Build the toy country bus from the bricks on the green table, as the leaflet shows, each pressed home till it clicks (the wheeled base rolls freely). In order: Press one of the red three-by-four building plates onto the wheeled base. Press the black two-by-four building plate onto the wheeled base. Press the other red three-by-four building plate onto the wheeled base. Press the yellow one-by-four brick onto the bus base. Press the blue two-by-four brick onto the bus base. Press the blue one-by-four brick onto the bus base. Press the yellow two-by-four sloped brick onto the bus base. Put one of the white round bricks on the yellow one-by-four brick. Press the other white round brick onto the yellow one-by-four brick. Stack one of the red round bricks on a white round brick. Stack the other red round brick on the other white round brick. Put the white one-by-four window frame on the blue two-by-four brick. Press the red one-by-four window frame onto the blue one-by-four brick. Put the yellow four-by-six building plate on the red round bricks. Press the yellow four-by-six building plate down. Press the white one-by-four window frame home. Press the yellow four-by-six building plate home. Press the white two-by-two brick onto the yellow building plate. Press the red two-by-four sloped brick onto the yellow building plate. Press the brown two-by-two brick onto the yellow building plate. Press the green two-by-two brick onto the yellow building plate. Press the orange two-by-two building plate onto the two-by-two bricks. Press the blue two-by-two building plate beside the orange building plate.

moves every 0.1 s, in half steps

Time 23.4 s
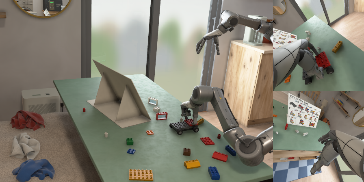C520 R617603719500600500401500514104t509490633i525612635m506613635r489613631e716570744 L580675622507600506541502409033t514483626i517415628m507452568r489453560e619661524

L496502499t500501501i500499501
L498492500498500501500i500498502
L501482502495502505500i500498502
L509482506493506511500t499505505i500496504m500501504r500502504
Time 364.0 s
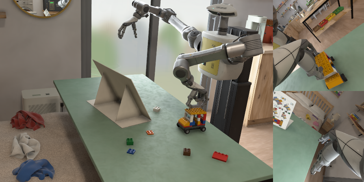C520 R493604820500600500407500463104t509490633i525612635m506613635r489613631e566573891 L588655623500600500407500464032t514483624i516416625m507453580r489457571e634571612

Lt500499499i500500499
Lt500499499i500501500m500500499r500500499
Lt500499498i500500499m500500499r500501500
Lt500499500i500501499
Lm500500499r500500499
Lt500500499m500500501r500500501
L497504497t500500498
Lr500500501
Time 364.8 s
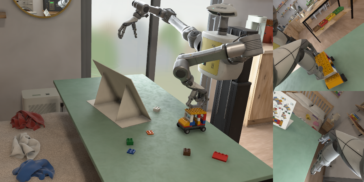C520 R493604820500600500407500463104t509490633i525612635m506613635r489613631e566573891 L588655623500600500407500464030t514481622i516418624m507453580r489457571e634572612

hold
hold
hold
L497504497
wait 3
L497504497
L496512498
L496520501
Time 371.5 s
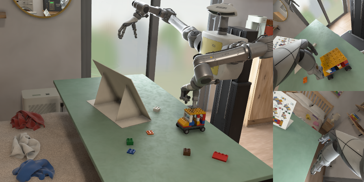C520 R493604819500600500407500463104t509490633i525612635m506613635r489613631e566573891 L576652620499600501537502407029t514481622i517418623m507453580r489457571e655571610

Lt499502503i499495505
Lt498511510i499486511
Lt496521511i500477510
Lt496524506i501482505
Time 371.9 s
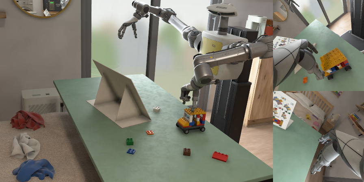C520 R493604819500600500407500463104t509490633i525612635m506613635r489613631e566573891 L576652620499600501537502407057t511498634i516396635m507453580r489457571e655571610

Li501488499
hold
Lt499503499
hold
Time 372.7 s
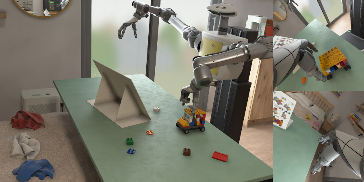C520 R493604819500600500407500463104t509490633i525612635m506613635r489613631e566573891 L577655620500600501536501407065t510505634i516395635m507453580r489457571e654572610

L497536497t502490500i500506500
L497536497t501496500i500504500
L497536497497500500500t501496500i500505500
L497534497t500496500
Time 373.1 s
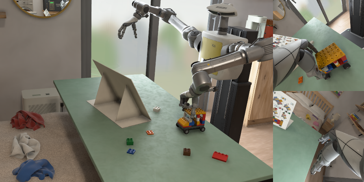C520 R493604819500600500407500463104t509490633i525612635m506613635r489613631e566573891 L577663620500600500536500407053t511497634i516402635m507453580r489457571e652574609

L497530497500500500500t500489501i500510501m500500498r500499498e527492502
L499518496t500499500i500501500m499500500r500499500
L497508497m500500501r500500501
Lm500500501
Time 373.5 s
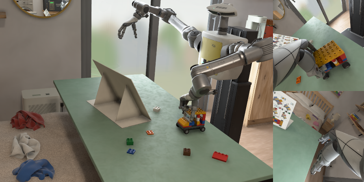C520 R493604819500600500407500463104t509490633i525612635m506613635r489613631e566573891 L577665620500600500536500407049t511494634i516404635m506453580r489456571e650574609

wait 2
Lt500499500i500502500
Lt501496500i500505500
L500504497i500505500
Lt501496500i500505500
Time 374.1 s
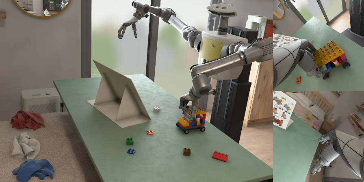C520 R493604819500600500407500463104t509490633i525612635m506613635r489613631e566573891 L577665620500600500536500407044t512491634i516409635m506453580r489456572e650574609

Lt501496500i500505500
L497502497t501496500i500505500
Lt501497500i500501500
Lt500495500i500506500r500500499
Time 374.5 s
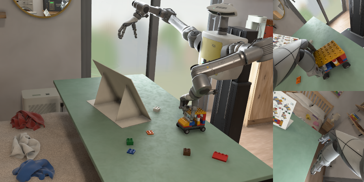C520 R493604819500600500407500463104t509490633i525612635m506613635r489613631e566573891 L577665620500600500536500407041t512489634i516411635m506453580r489456572e650574609

Lt501482499i502519498m500500497r500500497
Lt502469495i503531494
Lt502466493i503534492m500500496r500500497
Lt503465492i504535491m500500497r500500497
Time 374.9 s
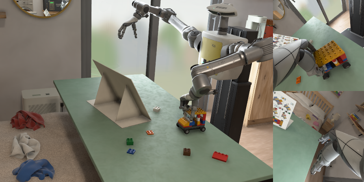C520 R493604819500600500407500463104t509490633i525612635m506613635r489613631e566573891 L577665620500600500536500407037t512487634i516414635m506453576r489456568e650574609

Lt502465492i504535491m500500497r500500497
Lt502466493m500500497r500500497
Lt502466493m500500497r500499497
Lt502466493m500500497r500499497
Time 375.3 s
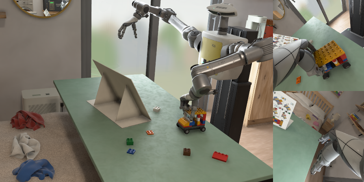C520 R493604819500600500407500463104t509490633i525612635m506613635r489613631e566573891 L577665620500600500536500407037t512487634i517414636m507453572r489456564e650574609

L497504497t502466492m500500497r500499497
L497506497t502466492m500500497
L497510497t502465492m500499497r500499498
L497512497500500497500t502465492
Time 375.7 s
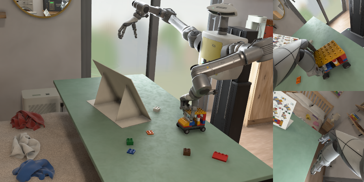C520 R493604819500600500407500463104t509490633i525612635m506613635r489613631e566573891 L577666620500600500536500407038t512487634i517414635m507452568r489455561e650574609

L496516496502500496500t502465492r500498499
L496516496502500496500t502465492
L499518496502500496500t503465493
Lt503465493
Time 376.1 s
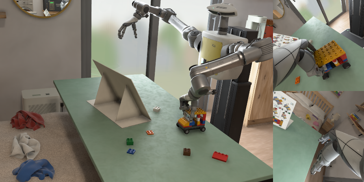C520 R493605819500600500407500463104t509490633i525612635m506613635r489613631e566573891 L577666620502600501536500407038t512488634i516415635m507452568r489453560e648575609

Lt503465493i504533492
Lt503465493
Lt502465493
L499512496t503465493
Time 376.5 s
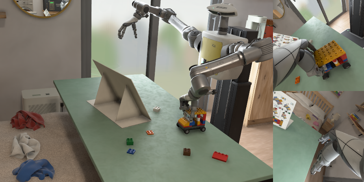C520 R493605819500600500407500463104t509490633i525612635m506613635r489613631e566573891 L577666620502600501536500407038t512487634i518414635m507452568r489453560e648575609

L499508496t503465493
L499508496t503465493
Lt503465493
L500506497t503465493
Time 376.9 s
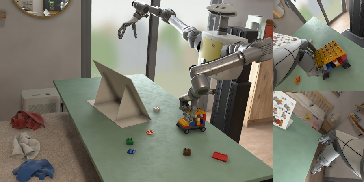C520 R493605819500600500407500463104t509490633i525612635m506613635r489613631e566573891 L576666620502600501536500407038t512487634i518414635m507452568r489453560e649575609

Lt503465493
Lt503465493
Lt503465493
Lt502473496i501526495
Lt501491499i500509499
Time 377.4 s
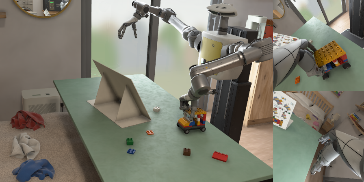C520 R493604819500600500407500463104t509490633i525612635m506613635r489613631e566573891 L577666620502600501536500407038t512487634i518414635m507452568r489453560e649575609

L499506496t500501500i501500500
Li501499500
hold
Lt500501500i500499500
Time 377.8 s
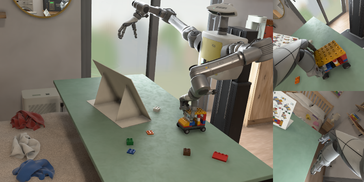C520 R493604819500600500407500463104t509490633i525612635m506613635r489613631e566573891 L577666620502600501536500407042t512489634i518412635m507452568r489453560e649575609

Lt500502500i500498500
Lt499506500i499493500m500501504r500502503
Lt499504500i499493500m500501507r500503507
Li499496500m500501508r500503507
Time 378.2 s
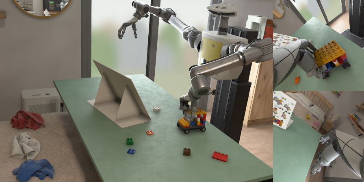C520 R493604819500600500407500463104t509490633i525612635m506613635r489613631e566573891 L577666620502600501536500407048t511493634i518407635m507453571r489454562e649575609

Li499499500m500500506r500501506
Lm500500505r500500504
L497502497r500500503
hold
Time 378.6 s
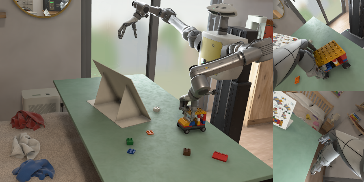C520 R493604819500600500407500463104t509490633i525612635m506613635r489613631e566573891 L577666620502600501536500407049t511494634i516404635m507453580r489456571e649575609

hold
L497502497
L497498497
L497486497
L499474496
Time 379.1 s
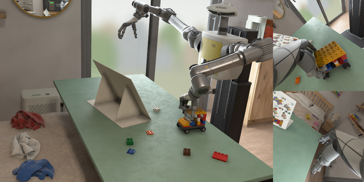C520 R493604819500600500407500463104t509490633i525612635m506613635r489613631e566573891 L577664620502600501536500407049t511494634i516404635m507453580r489456571e649574609

L499464496499500501500
L500462497500502503500
L503464500500502503500
L506470500499502501500
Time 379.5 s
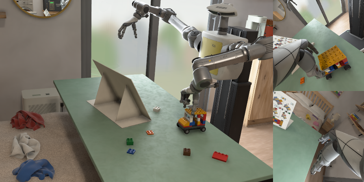C520 R493604819500600500407500463104t509490633i525612635m506613635r489613631e566573891 L577656620500600501535500406049t511494634i516404635m507453580r489456571e654572610

L504484499
hold
hold
hold
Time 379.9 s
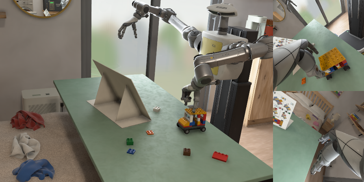C520 R493604819500600500407500463104t509490633i525612635m506613635r489613631e566573891 L578653621500600500535500406049t511494634i516404635m507453580r489456571e655571610

hold
Lt500498500i500502500
Lt501495500i500505500
L497502497t502492500i500508500
Lt502490500i500510500
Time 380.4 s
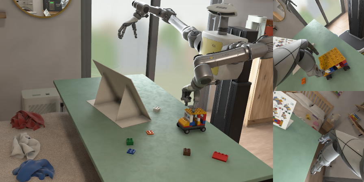C520 R493604819500600500407500463104t509490633i525612635m506613635r489613631e566573891 L578653621500600500535500406039t512488634i516411635m507453580r489456571e655571610

Lt502489500i500511500
Lt502491500i500511500
Lt501493500i500511500
Lt501494501i500510500
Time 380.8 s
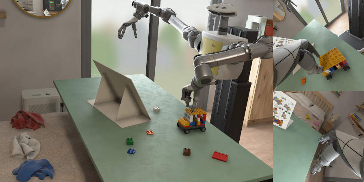C520 R493604819500600500407500463104t509490633i525612635m506613635r489613631e566573891 L578653621500600500535500406021t514477634i517425636m507453580r489456571e655571610

Lt501493501i500507500
Lt502491500i500505500
Lt500498499i500503499
Lt500499499i500504499m500500499r500500499
Lt500498500i500502500m500500501r500500501
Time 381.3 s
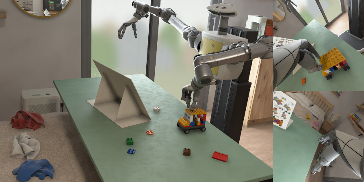C520 R493604819500600500407500463104t509490633i525612635m506613635r489613631e566573891 L578653621500600500535500406011t515470634i517432635m507453580r489456571e655571610

Lm500500501r500500501
Lt501497500
Lt500499500i500502500m500500499r500500499
Lt500499500m500500498r500500498
Lt500499500i499500500m500499500r500501500
Li500501500m500499500r500500499
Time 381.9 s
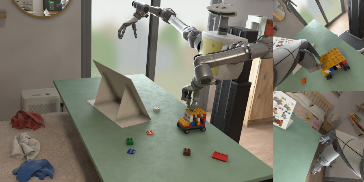C520 R493604819500600500407500463104t509490633i525612635m506613635r489613631e566573891 L578653621500600500535500406007t516466634i517434635m507453579r489457571e655571610

Li500499500m500500501r500500501
hold
hold
L497504497
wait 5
L497504497
hold
L499506499
L503512500501500501500
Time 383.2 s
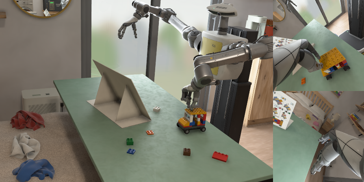C520 R493604819500600500407500463104t509490633i525612635m506613635r489613631e566573891 L578654621500600500535500406007t516466634i517434635m507453580r489457571e655571610

L506518500504500502500
L504518499504500502500
L502516496504500502500
L499514496504500502500
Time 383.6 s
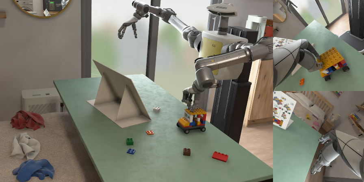C520 R493604819500600500407500463104t509490633i525612635m506613635r489613631e566573891 L579656621498600503535503406006t516465634i517434635m507453580r489457571e656572610

L499514496t500500501
L497518497e532490505
L497522497t500499500i500502500r500500499
L496524496t500501500i500499500r500499500
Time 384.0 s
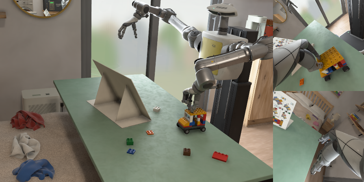C520 R493605819500600500407500463104t509490633i525612635m506613635r489613631e566573891 L579657621498600503535503406005t516465634i517435635m507453580r489457571e655572610

L497528497r500500501
L499530496r500500501
L499532496t500500501i499498501
L499532496
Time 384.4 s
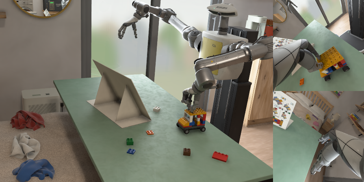C520 R493605820500600500407500463104t509490633i525612635m506613635r489613631e566573891 L579657621498600502535503406006t516466634i517435635m507453580r489456572e655572610

hold
Li499497501
hold
L502524496
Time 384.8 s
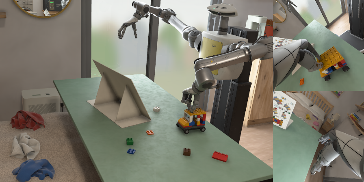C520 R493605820500600500407500463104t509490633i525612635m506613635r489613631e566573891 L579657621498600502535503406005t516465634i517435636m507453580r489456572e655572610

L502514496i499496500
L499506496t500501501
L497500497
L499494499
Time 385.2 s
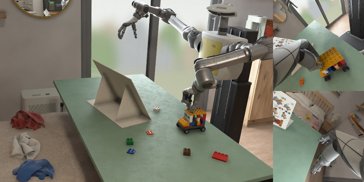C520 R493605819500600500407500463104t509490633i525612635m506613635r489613631e566573891 L579657621499600503535504406007t516466635i516432635m507453580r489456572e655572610

L500490497
Li500501500
L497500497t500500499i500502500
hold
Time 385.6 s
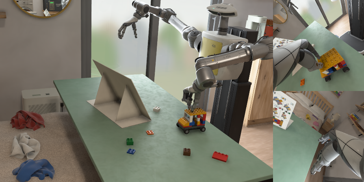C520 R493604819500600500407500463104t509490633i525612635m506613635r489613631e566573891 L579655621498600504535504406007t516466634i516433636m507453580r489456572e656572610

hold
hold
hold
L497500497t500504500i500496500
L496494498500502500500t499507500i500493500
